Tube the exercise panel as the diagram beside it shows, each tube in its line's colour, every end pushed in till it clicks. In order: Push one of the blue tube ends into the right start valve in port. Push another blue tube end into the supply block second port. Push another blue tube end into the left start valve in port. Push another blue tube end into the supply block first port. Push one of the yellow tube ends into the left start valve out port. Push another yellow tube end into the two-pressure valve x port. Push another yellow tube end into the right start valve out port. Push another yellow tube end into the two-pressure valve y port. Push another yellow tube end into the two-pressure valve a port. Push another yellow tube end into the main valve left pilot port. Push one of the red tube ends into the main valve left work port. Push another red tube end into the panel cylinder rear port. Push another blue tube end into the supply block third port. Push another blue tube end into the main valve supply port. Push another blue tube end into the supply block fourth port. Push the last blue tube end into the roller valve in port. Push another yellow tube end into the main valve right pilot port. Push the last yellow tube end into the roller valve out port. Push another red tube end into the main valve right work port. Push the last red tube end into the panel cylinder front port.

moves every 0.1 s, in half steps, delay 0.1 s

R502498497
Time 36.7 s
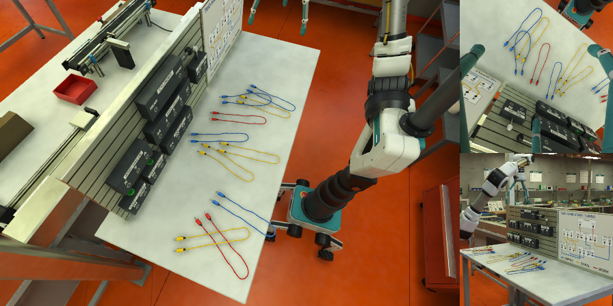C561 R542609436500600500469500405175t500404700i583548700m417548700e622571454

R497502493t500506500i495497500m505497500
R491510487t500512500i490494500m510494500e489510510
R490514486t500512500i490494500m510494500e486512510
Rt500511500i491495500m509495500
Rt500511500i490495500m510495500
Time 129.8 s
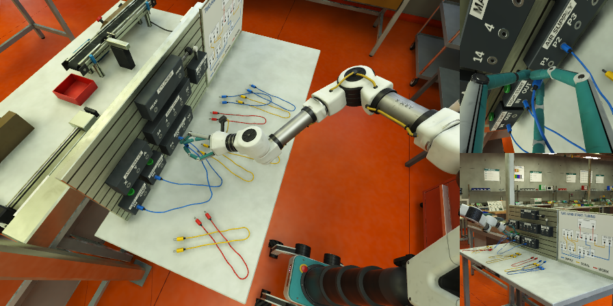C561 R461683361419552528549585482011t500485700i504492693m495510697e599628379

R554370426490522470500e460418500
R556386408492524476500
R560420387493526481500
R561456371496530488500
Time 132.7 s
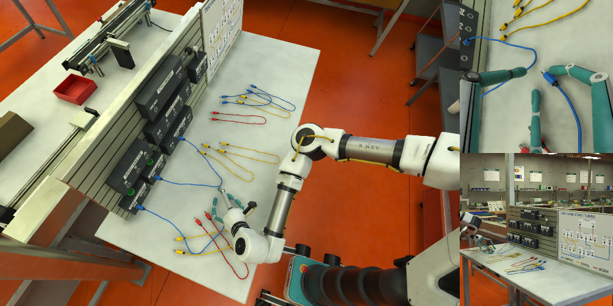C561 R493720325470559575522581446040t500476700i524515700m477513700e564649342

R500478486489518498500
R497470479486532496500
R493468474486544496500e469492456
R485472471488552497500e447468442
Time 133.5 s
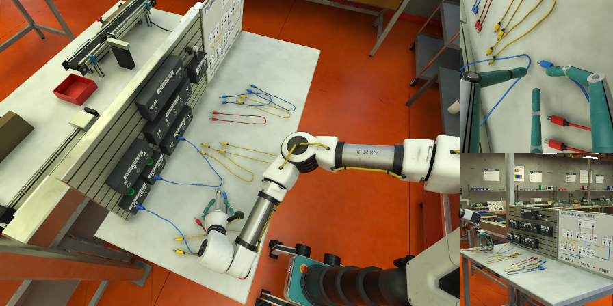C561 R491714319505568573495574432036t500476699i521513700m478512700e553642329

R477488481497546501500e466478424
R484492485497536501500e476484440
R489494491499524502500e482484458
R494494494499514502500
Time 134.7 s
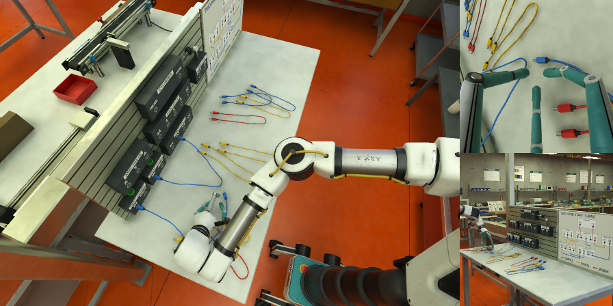C561 R490713317517569570483572433026t500480699i517510700m483510700e545634319

R534506517498456499500t500502500i499499500m501499500e509450567
R533508519498456499500t500504499i496497499m504497499e513458565
R533508519499456497500t500498501i504503501m496502501
R533510519501456498500i503502501
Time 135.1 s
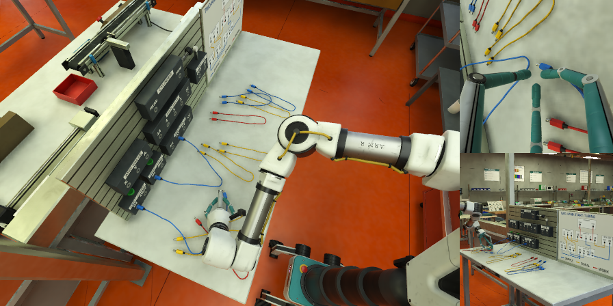C561 R494715321499570572501572430017t500484698i512507698m487507698e547625332

R531512518500458500500m497502501
R524524515500470500500
R514534511498482499500e520520525
R506534506e514528509
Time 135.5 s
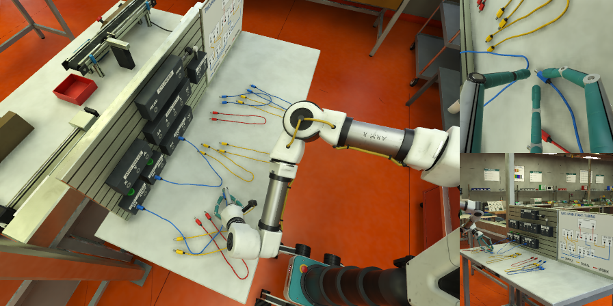C561 R498718324483569570516572432023t500482699i516509699m484509699e551623341

R501528503
hold
hold
hold
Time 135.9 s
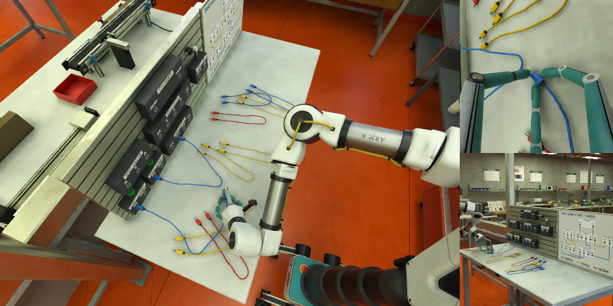C561 R498722325482570569518572433022t500482699i516507699m485507699e553627342

Rt500505500i487495499m512495499
Ri480491492m520490492
Ri484492493m516492493
Ri486497493m514497493
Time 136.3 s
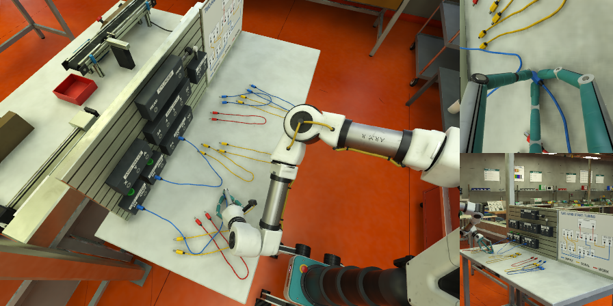C561 R498723325482570569518571432011t500486699i510502698m490502698e553627342

Rt500503500i486500495m513501495
Rt500504500
Rt500504500m513499496
hold
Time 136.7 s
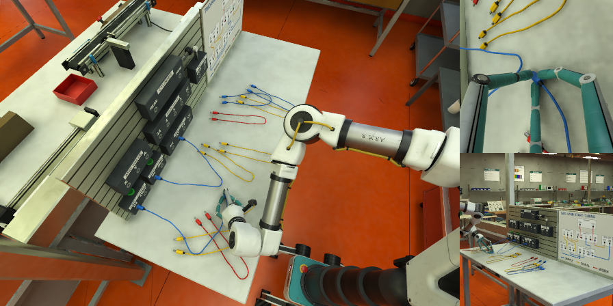C561 R498723325482570569518572432010t500487700i510503697m490504697e553627342

hold
Rt500499499i485494495m515493495
Ri480491491m520491491
Rt500499498
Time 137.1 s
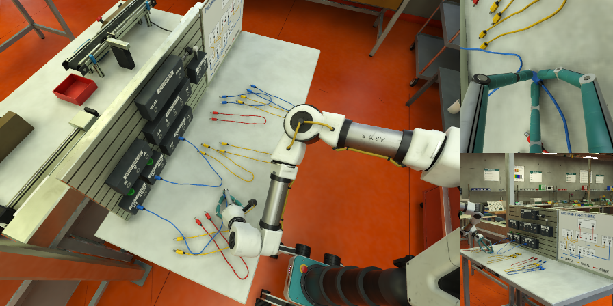C561 R498723325482570569518572432010t500486700i510502697m490502697e553627342

R501498498t500502499i480495492m519495492
Rt500505499i480497492
Rt500507500
Rt500509500
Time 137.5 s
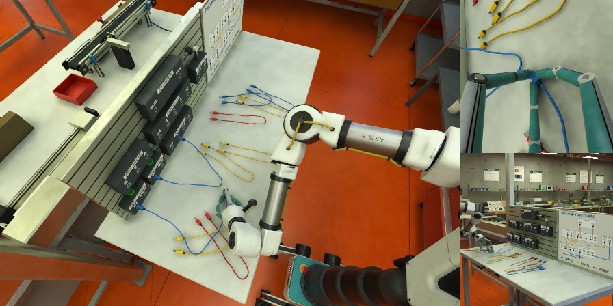C561 R498723325482570569518571432010t500485699i510500697m490501697e553627342

hold
Rt500501499
Rt500501498
Rt500502497
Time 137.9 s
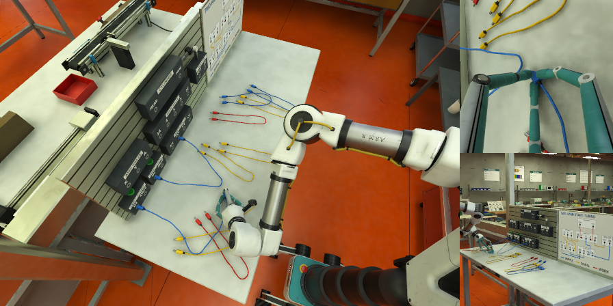C561 R498723325482570569518572432010t500486700i510500697m490501697e553627342

Rt500504497
Rt500505497
Rt500506499
hold
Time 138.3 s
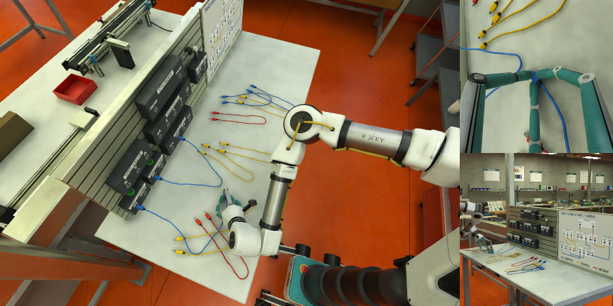C561 R498723325482570569518571432009t500486698i510500697m490501697e553627342

Rt500501503i479493491m520492491
Rt500501504
Rt500502503m521493491
Rt500505500i480496491m521495491
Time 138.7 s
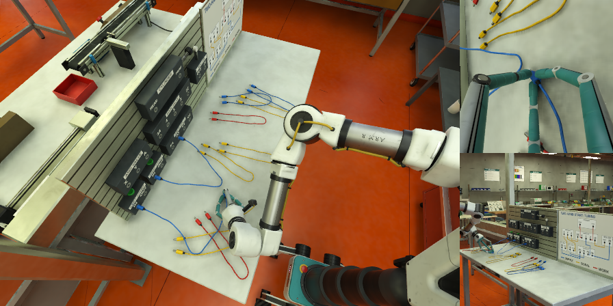C561 R498723325482570569518572432011t500484702i509498696m490500697e553627342

Rt500507497i480497492
Rt500505496
Rt500502496m521494491
hold
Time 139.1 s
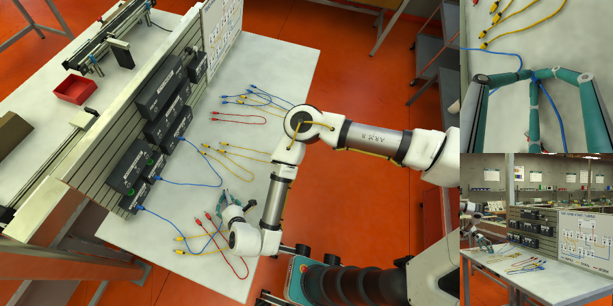C561 R498723325482570569518572432010t500485701i509498696m490501697e553627342

Rt500503499
Rt500505500
Rt500507500
Rt500509500
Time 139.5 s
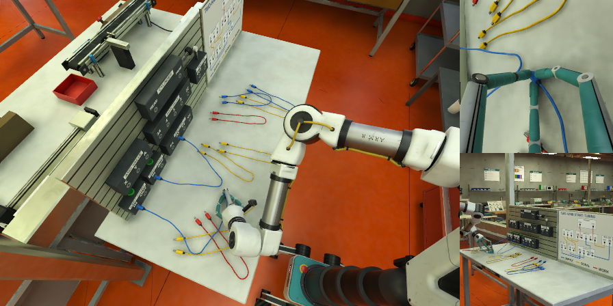C561 R498723325482570569518571432010t500485700i509498696m490501697e553627342

Rt500510499
Rt500510497
R502498497
R503484495500498500500
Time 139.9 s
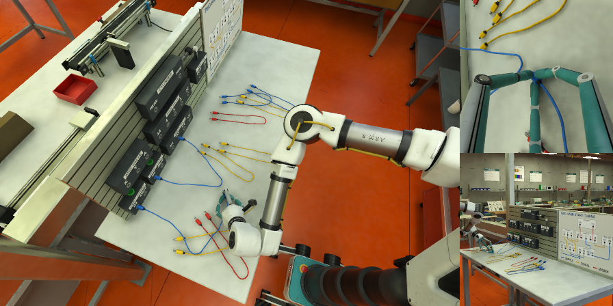C561 R498723325482570569518572433009t500488701i509498696m490503697e553627342

R503466492500494500500
R495436492502492501500
R484410495502490501500
R472384499500486500500
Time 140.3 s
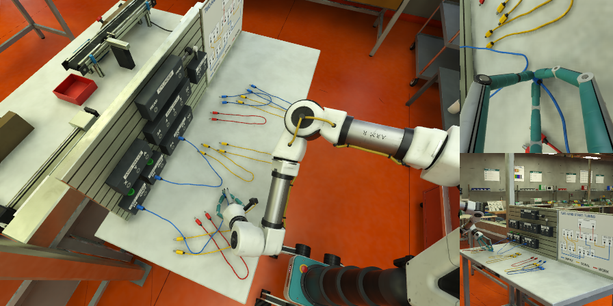C561 R497716324480570569520572433008t500489700i509498696m491504697e553624343

R463366502500482500500e503410533
R461354506500480500500
R458350506500480500500
R460350508501482498500
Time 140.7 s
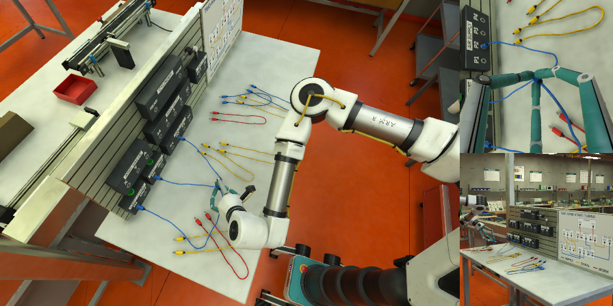C561 R490694325472570566527572435008t500489700i509498696m491504697e553611349

R459350509501482498500
R456354517502482501500
R455362530502480501500e533416533
R451398566502478501500
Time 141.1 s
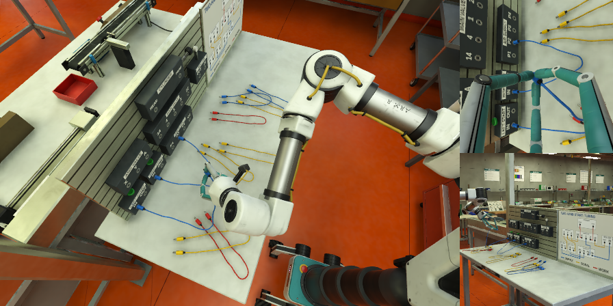C561 R483670327465570563534572439008t500489700i509498696m491504697e557596354

R447438599500476500500
R447488625500474500500
R451526630500470500500
R459572609502464501500
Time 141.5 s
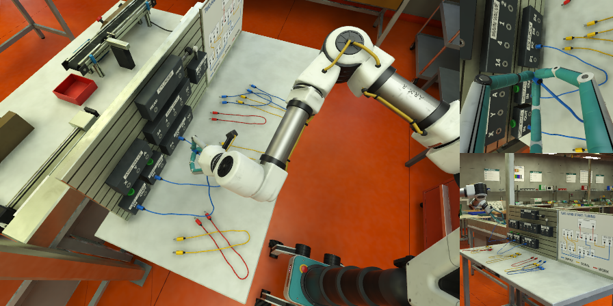C561 R473660344457570557542571444008t500489700i509498696m491505697e566588363

R469606582502456501500
R478634557501452503500e557568548
R483644546499450502500e555570540
R480646542499450502500e546570529
